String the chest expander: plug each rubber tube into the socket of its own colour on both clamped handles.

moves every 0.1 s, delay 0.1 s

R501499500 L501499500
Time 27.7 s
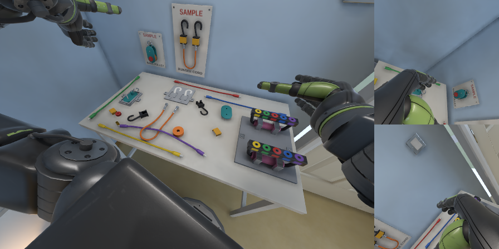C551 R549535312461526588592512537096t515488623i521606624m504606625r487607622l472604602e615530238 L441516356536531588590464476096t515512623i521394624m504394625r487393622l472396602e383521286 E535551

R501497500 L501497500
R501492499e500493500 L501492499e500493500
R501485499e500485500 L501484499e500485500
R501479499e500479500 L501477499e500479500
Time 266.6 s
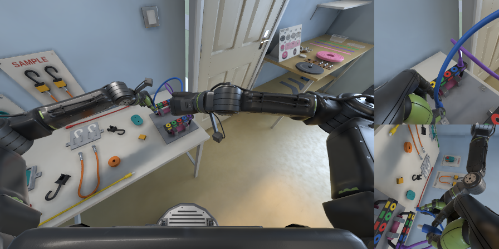C550 R489582345487562577401500484004t517533624i516558626m507545563r490543556l478542551e594552302 L456604372538592509528498404002t515466624i516442625m506455562r490458556l478459551e387558292 E500550

R502530525501508500500 L508499536501497501500
R503531524500508500500t501513496i502487495 L508502536
R503531524500508500500t501512496i502489496e488518503 L508503537501498501500
R503530525501508500500 L508504536501497501500
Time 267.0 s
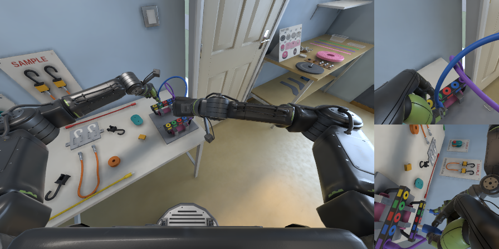C550 R490594354495562578400500494004t517533624i516558626m507545563r490543556l478542551e591560303 L459605386537592511530499405002t515466624i516442625m506455562r490458556l478459551e396559299 E500550

R502529525501507500500 L508503535501497501500
R502525519500506500500t500513496i502487495 L506503528
R501517513500505500500t500511497i502488496 L505502520
R501508506 L502500509501499500500
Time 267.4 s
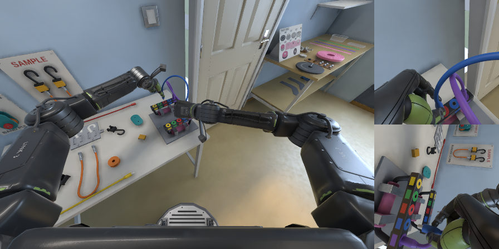C550 R491607364503562578400500504004t517533624i516558626m507545563r490543556l478542551e586568303 L462607400535593512533500406002t515466624i516442625m506455562r490458556l478459551e408560306 E500550

L501499501
hold
hold
hold
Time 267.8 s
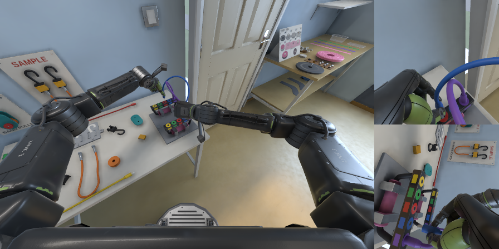C550 R491608365504562579400500506004t517533624i516558626m507545563r490543556l478542551e585570304 L462607402535593513534500406002t515466624i516442625m506455562r490458556l478459551e411560307 E500550

hold
R499505501501500498500 L506503503
R498510502502500497500 L512506506501500500500
R498510502 L515508507
R500506501 L514508506502500501500e518500507
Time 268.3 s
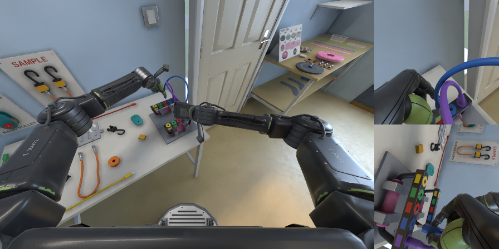C550 R490610366506561579400502506004t517533624i516558626m507545563r490543556l478542551e584571304 L465608404536592513534501406002t515466624i516442625m506455562r490458556l478459551e414561308 E500550

R500504498 L510507503e513502504
R500503498 L504505501e508503502
R500503498 L500505499
R501504499 L499504499
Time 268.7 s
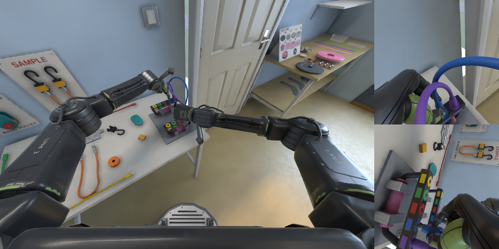C550 R490613366506560580400502506004t517533624i516558626m507545563r490543556l478542551e583572303 L469612406535593515533502406002t515466624i516442625m506455562r490458556l478459551e419562310 E500550

Rt501512496 L499504499
Rt502514496i501487496 L500504499
Rt503516495i502485494 L500504499
Rt503518494i503482493
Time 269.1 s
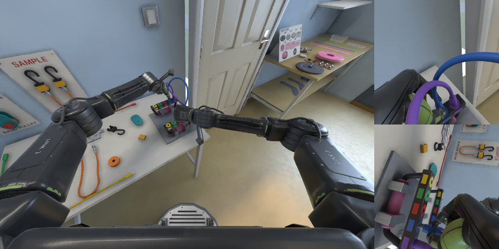C550 R490614366506560580400502506003t516534624i516558626m507545563r490543556l478542551e583573304 L468614406535592515533503406002t515466624i516442625m506455562r490458556l478459551e419563310 E500550

Rt503520492i504479491
Rt503523491i504478490
Rt503525490i505475489
hold
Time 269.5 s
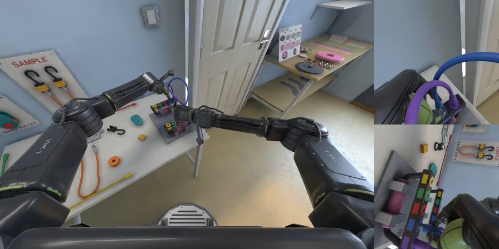C550 R490614367506560580400502506002t517534624i517557626m507545563r490543556l478542551e583573304 L468614407535592515534503406002t515466624i516442625m506455562r490458556l478459551e420563310 E500550

hold
hold
R501502499 L500505498
R501504499t504530487i506471485 L500507498t505468485
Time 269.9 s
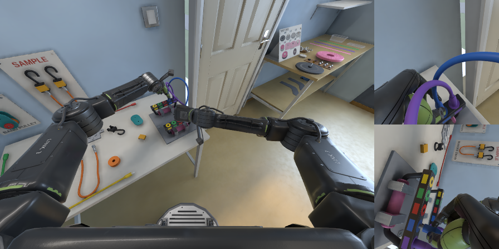C550 R490614367506560580400502506002t517534624i516557626m507545563r490543556l478542551e583573304 L468614407535592515534503406002t515466624i516442625m506455562r490458556l478459551e420563310 E500550

R501506499t504531486i506470484 L500508497i507532483
R502507499 L500509497t504469486
L500509498499500500500
hold
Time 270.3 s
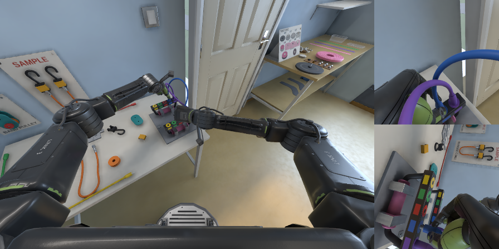C550 R490614367505560580400502505002t516535624i516557626m507545563r490543556l478542551e583574304 L468615407536592516534503406002t516466624i516442625m506455562r490458556l478459551e420564310 E500550

Li506531484
hold
L500506498t502477491i505524489
R503506500 L500503498t500492498i501509497
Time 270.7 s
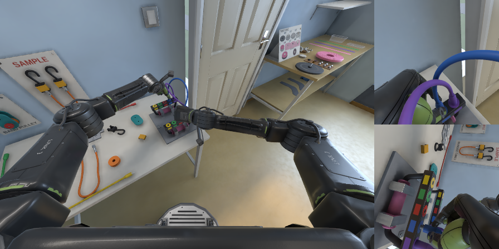C550 R490614367505560580400502505002t516535624i516557626m507545563r490543556l478542551e583574304 L468615407536592515534503406003t516466624i516442625m506455562r490458556l478459551e420564311 E500550

R503507501 L500500498t500501500i500499500
L501499498t500503500i500497500
L501498499t500505500i499496500
R503505499 L501494499t499505500i499494500m500501505r500500503l500501502
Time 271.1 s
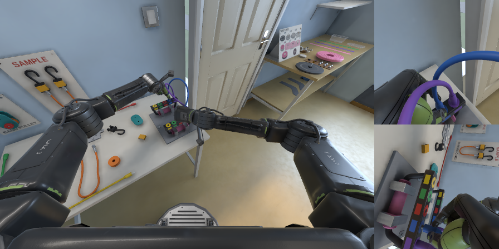C550 R490615367505560580400502505002t516535624i516557626m507545563r490543556l478542551e584574303 L468615406535592515534502406008t516469624i516438626m506455562r490458556l478459551e420563310 E500550

L501490499500500501500t499503500m500501504r500501504l501502505
Rt506530486 Li500498500m500500506r500502507l500501504
L500497499m500500503
Lm500502505r500499503l500500502
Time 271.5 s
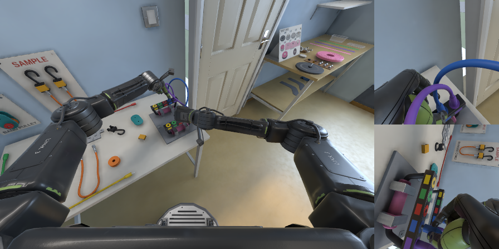C550 R490615366505560580400502505002t516535624i516557626m507545563r490543556l478542551e584574303 L469613406534593515534502406013t515472624i515434626m506456568r490460563l478460556e419562310 E500550

Lm500501505r500500502
Lm500500505r500500502
Lm500500502l500500502
Lm500500501
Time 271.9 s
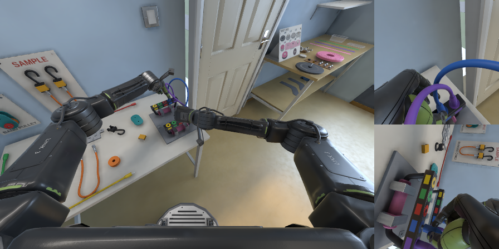C550 R490615366505560580400502505002t516535624i516557626m507545563r490543556l478542551e584574303 L468613406534593515534502406012t515472624i515434626m507457574r490459565l478460558e419562310 E500550

hold
Lr500501501l501500501
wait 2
R502504499t506532485i507468483 L500499499501500500500t500496500i501506500
R502502499
R501501499t506532484i507468482 L500500499t499496500i500507499
R501500499 Lt499497500i500506499
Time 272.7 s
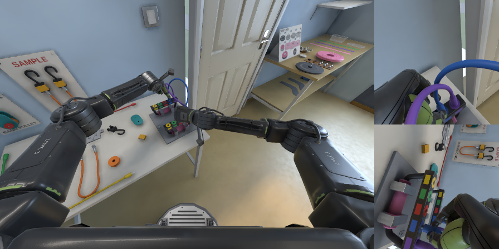C550 R490615366505560580400502506002t517535624i516557626m507545563r490543556l478542551e584574303 L468613406534593515534503406006t515469624i516439626m507457574r490460566l479460559e419562310 E500550

Lt500497500i501505500
Lt500496500i500499500
Lt501491497i501509496m500500499r500500499l500500499
Lt502480493i503521491m500500497r500500497l500500498
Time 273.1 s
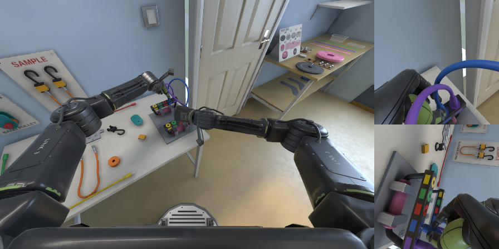C550 R490615366506560580400502506001t518535624i516557625m507545563r490543556l478542551e584574303 L468613406534593515534503406003t515467624i516441626m507457574r490460566l479460559e419562310 E500550

L500501498t503471487i506530485l500500497
L500503498i506529485m500500497r500500497
L500505498t504468485i507531483m500500497r500500497l501499498
L500507498m500500497r500500497l501499498
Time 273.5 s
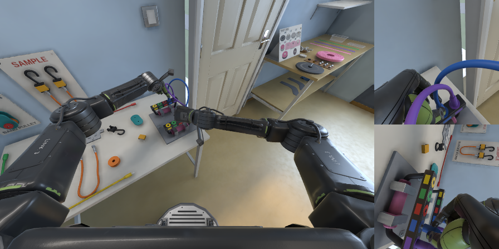C550 R490615366506560580400502506001t518535624i516557625m507545563r490543556l478542551e584574303 L468613406535592516534503406000t515465624i516444625m507457571r490460563l479460557e419563310 E500550

L500508498i507532483m500500497r500500497l501499498
Lt504468484m500500497r500500497l500500498
Lm500500497l500500498
Lt504467484i507533482m500500497r500499497l500500498
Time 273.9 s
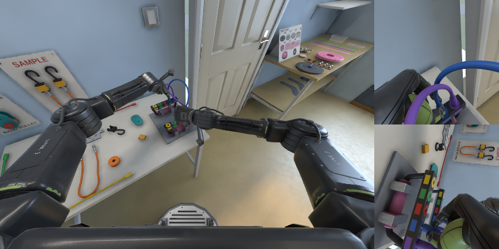C550 R490615366506560580400502506001t518535624i516557625m507545563r490543556l478542551e583574303 L468613407535592516534504406000t515464624i516444625m507456566r490460559l479459553e419563310 E500550

hold
L499510497m500499498l500499498
R500500500 L499513497
L499515497r499499499
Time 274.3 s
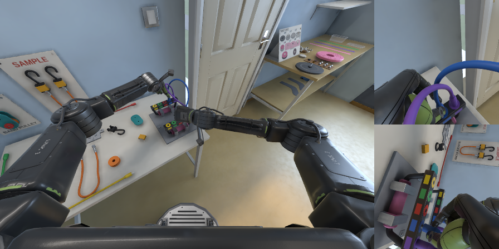C550 R490615366506560580400502506001t518535624i516557625m507545563r490543556l478542551e583574304 L468613407535592517533504406000t515464624i516444625m507456563r490459557l478458551e419563310 E500550

L499517497
Rt503529487i506470485 L499519497
Rt503532484i507468482 L498521497r500498500
hold
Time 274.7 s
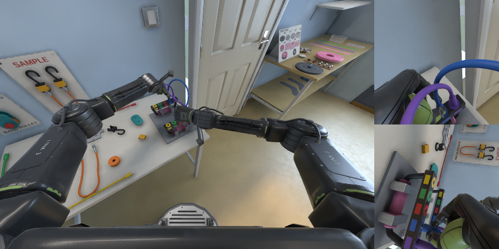C550 R490615367506560580400502506001t518535624i516557626m507545563r490543556l478542551e583574304 L468615407536592517533505406000t516464624i516444625m507455563r490458556l478458551e419564311 E500550

L498517496
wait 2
L499513497
L499509497
L499505497
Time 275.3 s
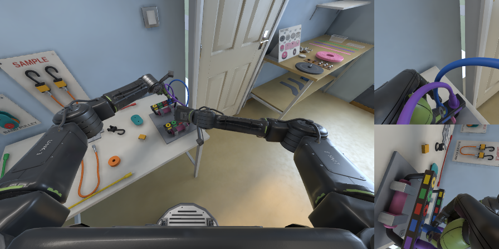C550 R490615367506560580400502506001t518535624i516557625m507545563r490543556l478542551e583574304 L468614407535592517533504406000t516464624i516444625m507455563r490457556l478458551e419564310 E500550

L500501498
R500500499 L500498498
L500494498
L500494498
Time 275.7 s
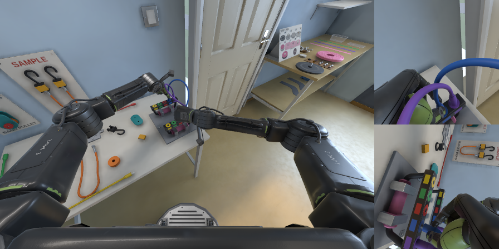C550 R490615366506560580400502506001t518535624i516557625m507545563r490543556l478542551e583574303 L468614406534593515534503406000t515464624i516444625m507455563r490457556l478458551e419563309 E500550

hold
hold
Rt501517494i503482493 Lt503470486i506530484l500500501
Rt500499500i500499500 Lt502485494i503515493m500499503r500502503l501501503
Rt500498500i500502500 Lt500503500i500496499m500501505r500502507l501502507
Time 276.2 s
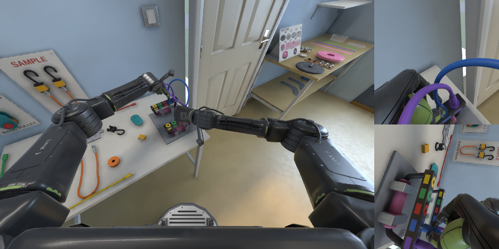C550 R490615366506560580400502506002t518534624i516557626m507545563r490543556l478542551e584574302 L468614406534593515534503406000t515464624i516444625m507455563r490457557l478458551e419563309 E500550

Rt500497500i499504500 Lt500509501i499489500m499501509r500502508l500502504
Rt500491500i500510499m500500502r500499502l500499501 Lt500510501i498488500
Rt498491500i499511499m500501504r500496503l500500503 Li499491501m500500505r500501503l500500502
Rt498495500i500507500m500500505r500499505l500499503 Lt500503500i499498500m500500502
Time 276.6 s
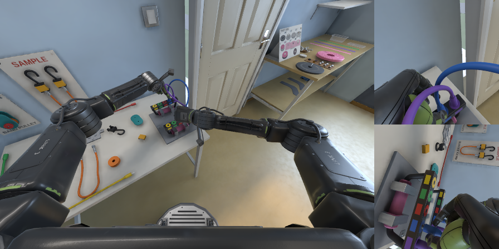C550 R490615366506560579400502506013t517527624i515565625m507545564r490542557l478541552e584574303 L468613406534593515534503406013t515473624i515433625m506456572r490460565l478461556e419563310 E500550

Rt498500500i499502500m499498507r500499504l501498506 Lr500500501
Ri500499500r500501505 Lt500499500m500500501l500500502
Rm500499504l500500503
Rr500500503l500500502
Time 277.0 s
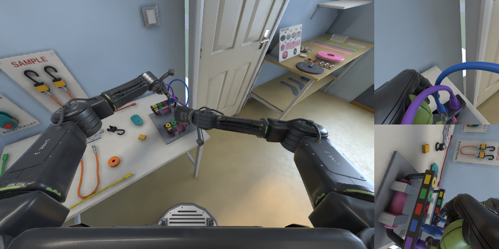C550 R490615366506560579400502506016t515525624i515569625m506543572r490541563l478540558e584574303 L468613406534593515534503406015t515474624i515432625m506457574r490460566l478461559e419563309 E500550

R500499498m500500502r500500502 L499499499l501500500
R500497492 L496497497
R499494482r500499501 L490495495e491496498
R506487480499501501500m500501501 L485493493e486495496
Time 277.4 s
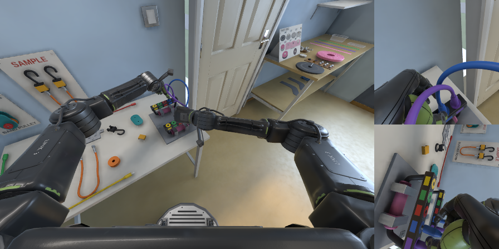C550 R490614362506560580400502506016t515525624i515569625m506543573r490541565l478539559e584574302 L466612405534593515534503406014t515473624i515432625m506456574r490460566l479461559e416562309 E500550

R520478488495504503500 L483493492e485496495
R533470500492506505500 L488492486
R540468509490507506500 L496492477
R543467512489508507500 L504493468
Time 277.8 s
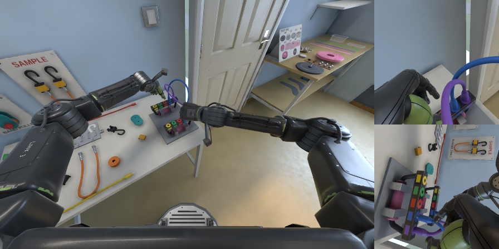C550 R502604361508569572401497513016t515525624i515569625m506544574r490540566l478539559e595566299 L461610399534593515534503406014t515473624i515432625m506456574r490460566l479461559e408561305 E500550

R544466513488508507500 L511494464
R545467510488508507500 L515495462
R545468505487509508500 L517496462e489498494
R546469499486510508500e524475480 L517496462
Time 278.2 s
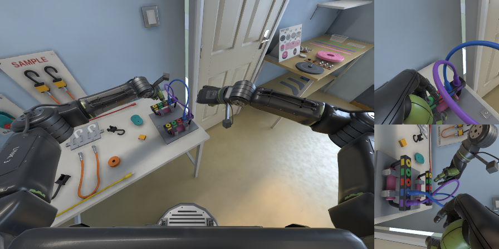C550 R519592365508580560403491524016t515525624i515569625m506544574r490540566l478539559e604557294 L466608386534593516534503406014t515473624i515432625m506456574r490460566l479461559e402562302 E500550

R545471493486510508500 L517496463
R544472488486510508500 L519498467
R543474486485510508500 L521501472499500500500
R533479489488507507500 L522504477
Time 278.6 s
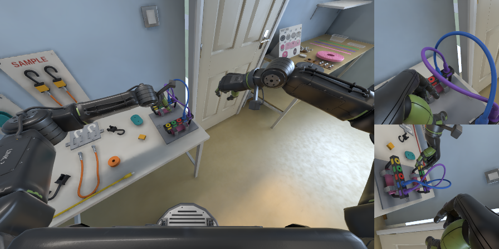C550 R541579362505592539411486543016t515525624i515569625m506544574r490540566l478539559e616547282 L475607370534593516534503406014t515473624i515432625m506456574r490460566l479461559e399562301 E500550

R516490494 L523506482
L518505488
L509502494
hold
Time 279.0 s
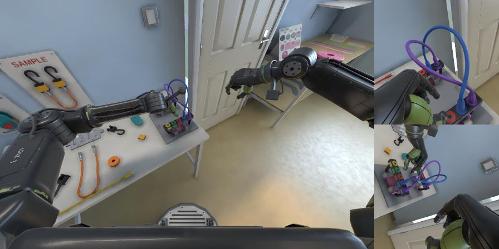C550 R545577360502594534412486546016t515525624i515569625m506544574r490540566l478539559e617547280 L482609365534593515534503406014t515473624i515432625m506456574r490460566l479461559e402564302 E500550

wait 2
L499499499
hold
R498499499 L498499499
hold
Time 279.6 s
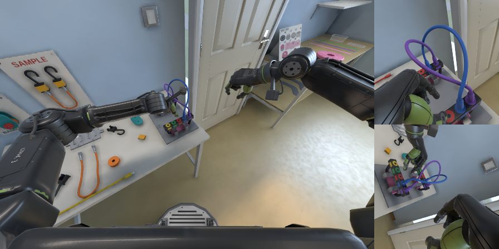C550 R545577360503594534412486546016t515525624i515569625m506544574r490540566l478539559e617547280 L482609365534593515534503406014t515473624i515432625m506456574r490460566l479461559e403564303 E500550

hold
hold
R499499499500501500500 L505502500t500496499i501503499
L510504502t501488497i502511497m500500498r500500498l500500499
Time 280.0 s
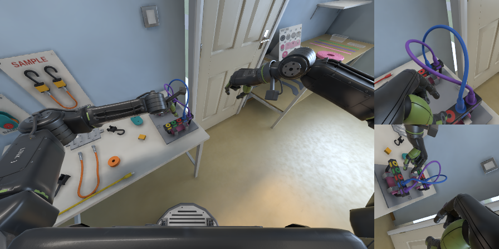C550 R544577360503594534412486546016t515525624i515569625m506544574r490540566l478539559e617547280 L482609365534593515534503406014t515473624i515432625m506456574r490460566l479461559e403564303 E500550

L513505503t500495499i501505499m500500499r500500499l500501500
L513504503t501488497i501511497m500500498r500500498l500500498e514500507
L513503503t499507502i498494502m500500501r500500501l500500501
L512502503
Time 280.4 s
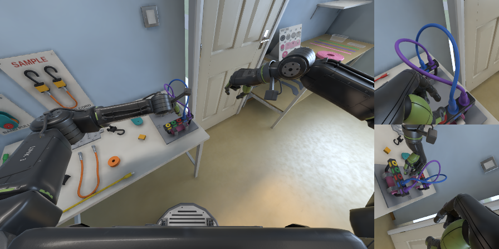C550 R544577360503594534413486546016t515525624i515569625m506544574r490540566l478539559e617547280 L487612366534593515534503406001t516464622i516441623m507456573r490460565l479461559e408565305 E500550

L510502502i499492502
L509501502
L505500501
hold
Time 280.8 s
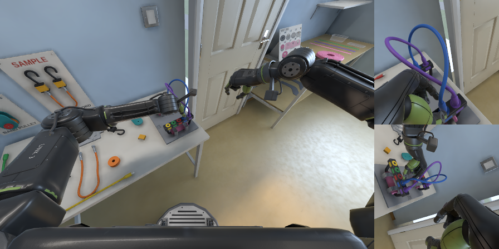C550 R544577360503594534413486546016t515525624i515569625m506544574r490540566l478539559e617547280 L492613368534593515534503406012t515472625i515434625m507456574r490460566l479461560e413566307 E500550

hold
Lt500496500i500501500
Lt500493500i500504501
hold
